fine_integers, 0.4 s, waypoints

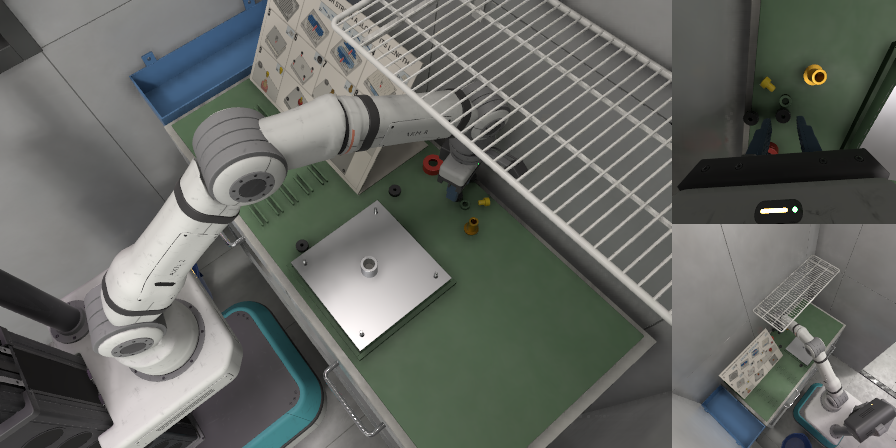R 684 -150 59, 1 1 -100, -96 -28 -1, 36. Base. Camera 261 -434 868, 21 41 -89, 80 -60 -9
68440,-14980,5916,-25074,18772,9,3554,0,0,0

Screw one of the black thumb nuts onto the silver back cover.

68518,-14975,2553,-25074,18771,-1,3554,-3,1,0
